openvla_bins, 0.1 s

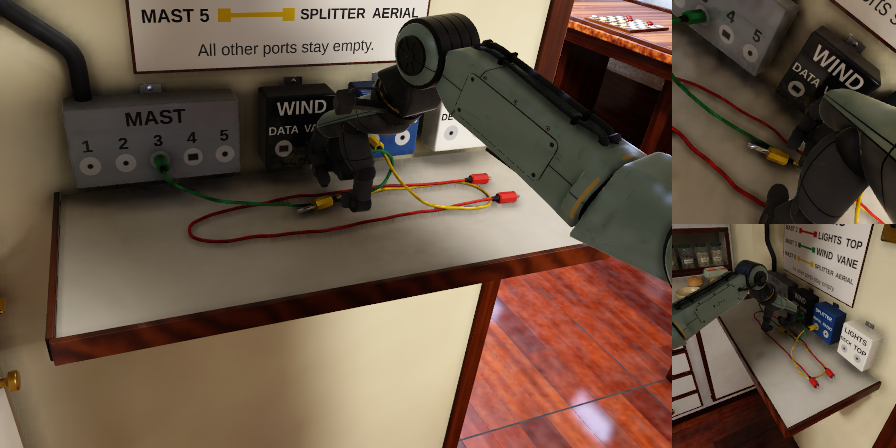R 0 -37 802, -14 87 47, -46 -47 75, 29, tips 21 23 129, 22 90 130, 8 52 90, -13 48 80. Camera 415, 6 -85 -52

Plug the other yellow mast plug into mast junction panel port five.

126 129 131 129 130 129 67 128 128 128 128 128 128 128 128 128 128 128 128
